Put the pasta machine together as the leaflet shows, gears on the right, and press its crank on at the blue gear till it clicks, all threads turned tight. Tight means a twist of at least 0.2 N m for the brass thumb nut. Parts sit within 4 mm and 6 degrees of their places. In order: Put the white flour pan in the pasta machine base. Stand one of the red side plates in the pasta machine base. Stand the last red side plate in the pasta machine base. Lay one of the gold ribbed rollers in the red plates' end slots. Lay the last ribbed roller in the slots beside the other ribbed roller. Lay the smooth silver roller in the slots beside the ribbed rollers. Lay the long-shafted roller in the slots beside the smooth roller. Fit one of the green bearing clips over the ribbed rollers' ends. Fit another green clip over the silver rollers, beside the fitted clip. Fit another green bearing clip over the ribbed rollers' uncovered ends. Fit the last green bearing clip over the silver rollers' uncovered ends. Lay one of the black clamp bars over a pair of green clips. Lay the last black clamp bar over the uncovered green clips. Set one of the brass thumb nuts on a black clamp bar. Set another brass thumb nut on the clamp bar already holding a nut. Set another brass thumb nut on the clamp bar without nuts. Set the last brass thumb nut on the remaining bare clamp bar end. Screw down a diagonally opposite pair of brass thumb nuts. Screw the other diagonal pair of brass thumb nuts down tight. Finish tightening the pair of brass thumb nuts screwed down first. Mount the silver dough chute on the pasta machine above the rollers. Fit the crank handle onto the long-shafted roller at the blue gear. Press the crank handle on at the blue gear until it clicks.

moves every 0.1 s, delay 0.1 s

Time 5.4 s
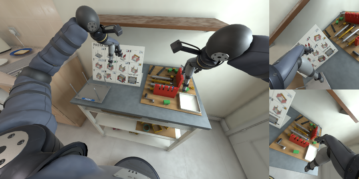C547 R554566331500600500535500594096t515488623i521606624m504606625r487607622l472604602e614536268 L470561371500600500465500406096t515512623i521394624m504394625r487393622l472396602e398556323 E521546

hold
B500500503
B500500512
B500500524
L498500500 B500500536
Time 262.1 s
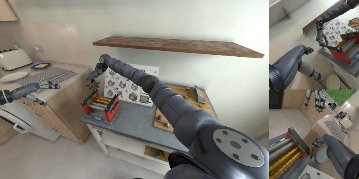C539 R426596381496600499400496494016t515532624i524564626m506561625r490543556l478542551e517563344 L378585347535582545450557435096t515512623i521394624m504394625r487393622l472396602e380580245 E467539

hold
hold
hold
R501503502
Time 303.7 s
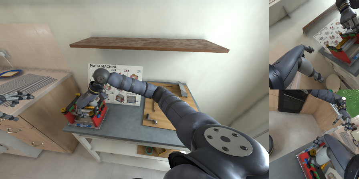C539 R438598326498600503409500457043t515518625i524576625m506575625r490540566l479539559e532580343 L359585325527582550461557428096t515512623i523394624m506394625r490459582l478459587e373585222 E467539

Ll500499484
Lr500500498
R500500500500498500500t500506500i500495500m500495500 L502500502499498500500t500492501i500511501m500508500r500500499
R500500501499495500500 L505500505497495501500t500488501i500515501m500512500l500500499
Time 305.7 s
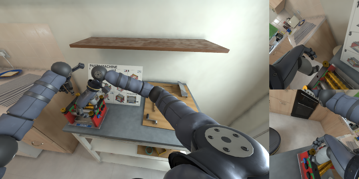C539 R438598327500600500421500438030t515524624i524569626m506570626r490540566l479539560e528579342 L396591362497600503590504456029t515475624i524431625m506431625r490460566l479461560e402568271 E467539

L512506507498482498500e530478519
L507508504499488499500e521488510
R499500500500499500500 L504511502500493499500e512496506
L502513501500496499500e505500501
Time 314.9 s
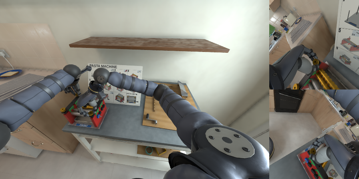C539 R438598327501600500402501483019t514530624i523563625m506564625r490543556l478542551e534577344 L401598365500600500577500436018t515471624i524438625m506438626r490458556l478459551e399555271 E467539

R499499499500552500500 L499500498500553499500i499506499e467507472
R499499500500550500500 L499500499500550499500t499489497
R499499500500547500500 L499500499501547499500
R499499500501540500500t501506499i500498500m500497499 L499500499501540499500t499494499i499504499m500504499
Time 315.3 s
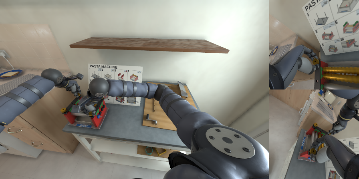C539 R438599327500600499412501547018t513530624i523563625m506564625r490543556l478542551e532577344 L402598365500600499521499402018t516470624i524438626m506437626r490457556l478458551e391558264 E467539

R499499500501530500500t500501500i500499500m500499500 L499500499501529500500t500499500i500500499m500501500
R500499500501515500500t500499500i500502500m500501500 L500500499500515500500t500501500i500498500m500499500
R500499500500497499500t501498500i500503500m500503500 L500500499500498500500t500503500i500497500m500497500
R500500499500480499500t501498500i500504500m500504500 L500500500500481500500t500504500i500497500m500496500
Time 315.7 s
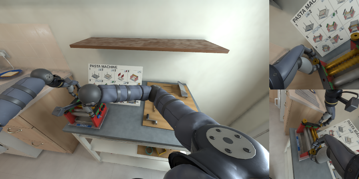C539 R438598327499600500432499574022t512528625i524564625m506565625r490543556l478542551e524577342 L402598365500600500487500401021t516471625i525435626m506435626r490457556l478458551e390561263 E467539

R501500499500466499500i500501500m500502500 L500500500500466500500i500497500
R501500500500457500500 L501500500500456500500
R501501501500451500500t501499500i500501500r500499502l500500502 L501499501500451500500
R501500501500448500500r501497503l500500503 L500500501500448500500i500499499m500499499r500501502l500501501
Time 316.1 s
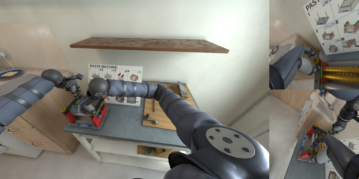C539 R438598327501600500404500529026t513526625i524566625m506568625r490543556l478542551e532577344 L401598365500600500539500408028t516475625i525432626m506432626r490457556l478458551e391559263 E467539

R500500501499447500500r500497503 L500500501500447500500t499500499i499499499r500502506l501502505
R500499501499449501500t501507500i500497501m500495500r500499508l501497507 L500499500500449500500t499494500i499506500m500506500r500503510l501503508
R500500500499458501500 L501499500499458501500t499495500i499504500m500505500
R500499499499470501500t501501499i500496500m500495500 L501500499499470501500t500499500i500505500m500506500
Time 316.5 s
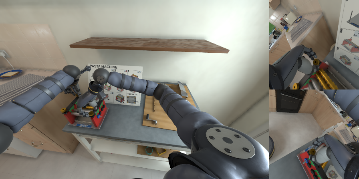C539 R438598327500600500411500455023t515527625i524565626m506565625r490540563l478540557e533576344 L401598365501600501592500460023t515473625i524435626m506435626r490460564l479461558e404557274 E467539

R499499499500484500500t500500499i500494500m500495500 L500500499499484500500t501502500i500506500m500506500
R498500499500495500500i500494500m500499500 Li500505500m500506500
Rt500506499i500499499m500499499 Lt501495499i500500499m500501499
Rt501513497i499499498m500498498r500500498l500501498 Lt501489498i499501499m500501498r500500498l500499499
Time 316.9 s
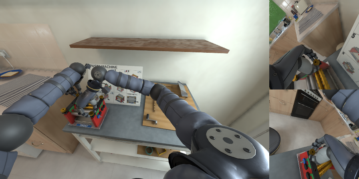C539 R438598327500600500422500438021t515526625i524561626m506562626r490540566l479539560e529576344 L401598365500600500598500480021t515475625i524439626m506440626r490460566l479461559e415555279 E467539

R501501500500503500500t501512498i499500499r500500497l501500497 L502500500500503500500t501485496i499503498m500503497r500500497l501500497
R500500499500513500500i499498499r500500497l501500497 L500500500500513500500t501487497i499505499m500505498r500500497l501500497e481500490
R499500499500525499500i499496499m500497499r500500497l501501497 L499500500500525500500i499507498m500507497r500500497l501499497
R499501499500537499500t502510498m499496499r500500497l501500498 L499499500500537500500m500506498r500500497l501500497
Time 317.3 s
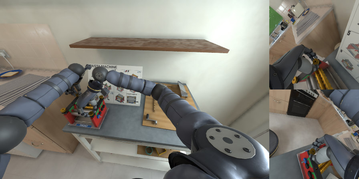C539 R438598327500600500414500449019t514528625i523563625m507562625r490540563l479539557e531576344 L401598365500600499594500467018t515471624i524437625m506439625r490460563l479461556e411555278 E467539

R499501499500547500500t502513497i500495499m499495498r500500497l500500498 L500500500500547499500t500490498i499505499m500504499r500500497l500500498e457505471
R500500499500551500500r500500497l500500498 L500500500501551499500t500492498r500500497l500500498
R500500499500551500500l500500498 L500500499501551499500r500499497l500499498
R499500499500548501500r500501498l500501498 L500500500500548499500t500491498i499506498m500505498e482506484
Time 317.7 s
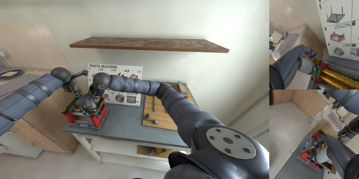C539 R438598327501600499403501525018t514529625i524562625m506562625r490540559l479540553e534575345 L401598365500600500543500410018t515470624i524436626m506438626r490460559l479460553e392558265 E467539

R499500499501545501500 L501500500500544500500t500490497i499507497r500499498l500499499
R500500499501539500500t502507498i499497499m500497499 L501500499501538500500t500495499i500504499m500503499r500500499e496504497
R499500499500530500500t500501500i499500500m500499500r500499501l500499501 L501500499501529499500t501499500i500500501m500501500r500501501l500500501
R499500499500515500500t500499500i500502500m500501500 L501500499500515499500t501502500i500498500m500498500l500501501
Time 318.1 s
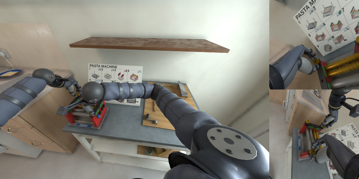C539 R438598327499600500428500570019t513529624i524562625m506563625r490541558l478541552e527575343 L401598365499600500492500400018t515470624i524436626m506438626r490459557l479459552e390560262 E467539

R500500499501497499500t501498500i501503500m500503500 L501500499500497499500t500503500i500498500m500497500r500500501
R501500500501481499500t502497500i501504500m500504500 L500500499499481500500t500504500i500497500m500496500
R501500500500467500500t501497500i500504500 L499500499499467500500t500504500i500496500m500497500
R501500500500458500500r500500502l501500501 L500499500500458500500t500501500
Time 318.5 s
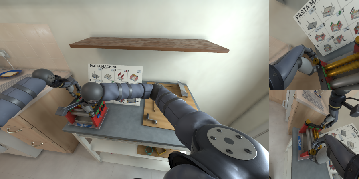C539 R438598327500600500416500555027t514525625i524567625m506567625r490540559l478539553e529575344 L401598365500600500512500401027t515475624i524432626m506434626r490460559l478460553e390559262 E467539

R501500501500453500500t501500500m500501500l500500502 L501500501500452501500m500497500r500500502l500500502
R500500501499450500500r500501504 L501500501500450501500i500500499l500500503
R500499501499449500500r500501504l500500502 L500500500500449500500m500499499r500499504
R500499501499450501500t501504500i500498500m501498500r500500505l501500505 L500500500500449500500t500497500i500504500m500504499r500500506l501501505
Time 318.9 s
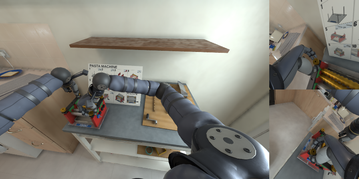C539 R438598327501600500400501494028t514525625i524568625m506568625r490540562l478539555e535575345 L401598365501600500568500427029t515475624i524431625m506431626r490460561l478460555e394557267 E467539

R499499500499457501500t501507500i500495500m501496500 L500500500499456501500t500495500m500506499
R500499500499466501500m500496500 L500499500499466501500i500504500m500505500
R500499500500480501500t500501499i500495500m500495500 L500499499499480501500t500501500i500506500m500504500
Ri500495500m500495500 Lm500504500
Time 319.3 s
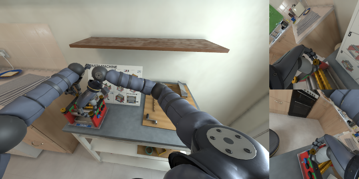C539 R438598327500600499420500440021t516528625i524563625m506564625r490540566l479539560e530575344 L401598365500600501597500477021t515472625i524435625m506437625r491460566l479461560e411555278 E467539

R498500499500499500500i500495500m500501500 Lt500499500i500501500m500501500
Rt499505499i499499499m500499499 L500500499500500500500t501493499i499501499m500501499r500500499l500500499
Rt499511498i499499499m500497499r500501498l500500498 Lt501488497i499503498m500502498r500500497l500500498
Rt499510498i499500499m500497499r500500497 Lt501487497i499506498m500504498l501500497
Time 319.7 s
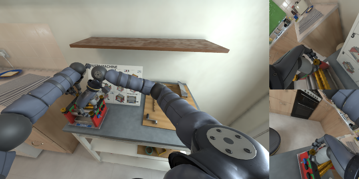C539 R438598327500600499422499438020t516527625i524561625m506562625r490540566l479539560e529575344 L401598365500600500598500480019t515472625i524437625m506439625r491460566l479461559e414555279 E467539

R499500500501509500500i500498499l500500497 L499500500500509500500t501489497r500500497
R499500500501521500500t499509498m500497499r500500497 L499500500500521500500m499505498r500500497l501499497e472499486
R499500500500534499500r500500497l501500498 L499500500500535499500
R499500500500545499500t501509498r500500497l501501498 L499500500500545499500m500504499r499500497l500500498
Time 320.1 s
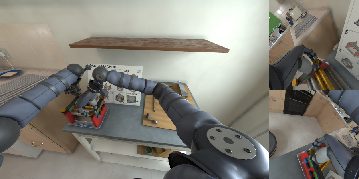C539 R438598327500600500410500456019t515528624i524561625m507562625r491540562l479540557e532575344 L401598365499600500591500459018t515471624i524437625m506439624r491460562l480461555e408554277 E467539

R500500500500550500500t502510498i499497500m499495498r500500497l500501498 L499500500500550499500r499500497l500500498
R500500500500550501500t502511497i499496499l500500498 L500500499500551500500
R500500500500549500500t502512497m499494497r499501497l500500498 L500500499500550500500t500489497i499507498r500499498l500499498e478507481
R500500500500547500500l500501498 L500500499500547499500e486502487
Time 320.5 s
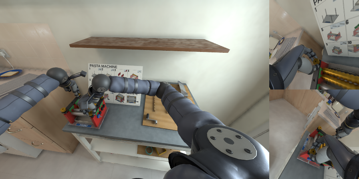C539 R438598327500600500404500527018t516529624i524561625m506563625r491540559l479540554e535574345 L401598365499600499541500409017t516470624i524436625m506439625r490460559l479460553e393558266 E467539

R500500499500542500500t501508498i499497499m500496498r500500499l500500499 L500500499501542499500t499494499i499505499m500503499
R500500499500532500500t500502500i500499500m500499500r501499501l500500501 L500500499501532499500t500499500i500501500m500501500r500501501l500501501
R500499499500518500500t500499500i500501500m500501500 L501500499500519499500t500501500i500499500m500499500
R500500500500501499500t500497500i500502500m500502500r500500501 L502500499500501500500t500503500i500498500m500498500
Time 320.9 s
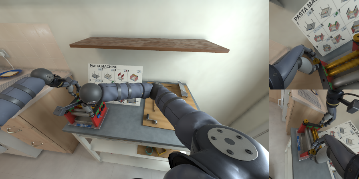C539 R438598327499600500432500574019t515528625i524561625m506564625r491540558l478541553e526574343 L401598365500600500488500401019t516470624i524435626m506438625r490460558l479460553e390560262 E467539

R501500500500484499500t500496500i500504500m500503500 L502501499500485500500t500504500i500497500m500497500
R501500499500469500500i500504500m500503500 L502500500500470500500m500497500
R501500500500459500500t500499500i500504500m500503500r500500502l500500501 L501500500500459500500t500501500
R501500501500454500500i500503500l500500502 L501500501500454500500
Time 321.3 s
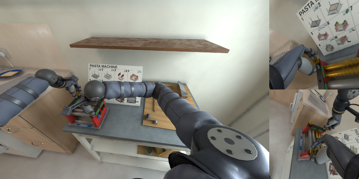C539 R438598327501600500409501542027t515525625i524566625m506567625r491540559l478541554e532574345 L401598365500600500526500403026t516474624i524432626m506434625r490460559l478461553e390558263 E467539

R500500501499451501500r499501504 L501500501500451500500m500498500r500500501l501500501
R500500500499449501500r499501504l500500502 L500499501500449500500
R500500500499449501500t500502500m500499500r500500504l501498504 L500499500500449501500t499499500i500503499m500501500r500499506l500500503
R500499500499455501500t500506500i500496500m500495500r500500503 L500500499499455501500t499495500i500507499m500505500r500499507l500500506e543491528
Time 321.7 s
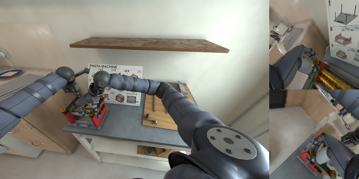C539 R438598327501600500405501470028t515525625i524568625m506568625r490540564l478540557e535574345 L401598365501600501584500446026t515474624i524432626m506433625r490460561l479461555e402556273 E467539

R499499500500465501500 L500500500499464500500
R499499500500478501500t500501500i500495500m500495500l500500501 L500499500499477500500t501500500i499505500m500505500
R499499499500490500500i500495500m500495500 Lt501501500i499502500m500501500
Ri500495500m501500500 Lt501494499m500502499r500500499
